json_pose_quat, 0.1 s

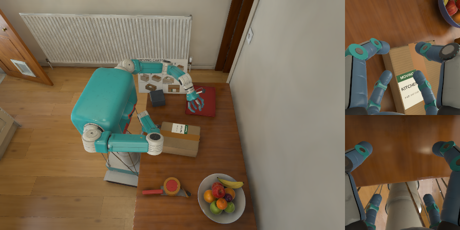R 238 11 827, 9 0 -100, -68 -73 -6, 100, tips 0 -57 123, 56 0 123, 0 57 123, -57 0 123. L 558 146 1035, 52 -45 -73, 42 -60 68, 49, tips 0 31 123, 31 0 123, 0 -31 123, -31 0 123. Base. Camera 518 -660 2129, -9 55 -83, 98 18 1
{"right": {"position": [0.238, 0.011, 0.827], "rotation": [0.019, -0.928, 0.369, -0.040], "gripper": 0.100, "thumb": [0.000, -0.057, 0.123], "index": [0.056, 0.000, 0.123], "middle": [0.000, 0.057, 0.123], "ring": [-0.057, 0.000, 0.123]}, "left": {"position": [0.558, 0.146, 1.035], "rotation": [0.321, 0.876, 0.309, 0.184], "gripper": 0.049, "thumb": [0.000, 0.031, 0.123], "index": [0.031, 0.000, 0.123], "middle": [0.000, -0.031, 0.123], "ring": [-0.031, 0.000, 0.123]}, "base": [0.000, 0.000, 0.000]}

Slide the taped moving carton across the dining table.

{"right": {"position": [0.242, 0.011, 0.809], "rotation": [0.021, -0.928, 0.370, -0.040], "gripper": 0.101, "index": [0.057, 0.000, 0.123]}}
